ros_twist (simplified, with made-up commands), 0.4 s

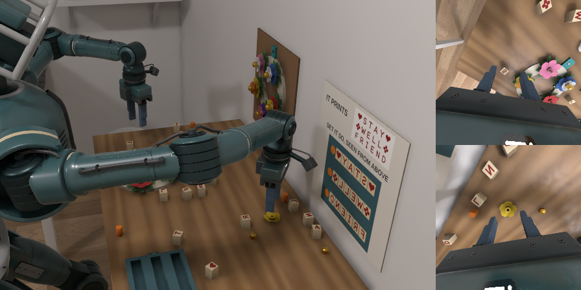R 587 -228 58, 0 0 -100, -71 -71 0, 50. L 399 269 102, 0 0 -100, 26 -97 0, 50. Base. Camera 28 -1060 753, 39 79 -48, 90 -43 1

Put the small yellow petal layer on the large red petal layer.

right_twist: {linear: {x: 0.002, y: -0.003, z: -0.016}, angular: {x: 0.00, y: 0.00, z: 0.00}}
right_gripper: {position: 0.050}
left_twist: {linear: {x: 0.000, y: 0.000, z: 0.000}, angular: {x: 0.00, y: 0.00, z: 0.00}}
left_gripper: {position: 0.050}
cmd_vel: {linear: {x: 0.000, y: 0.000}, angular: {z: 0.000}}
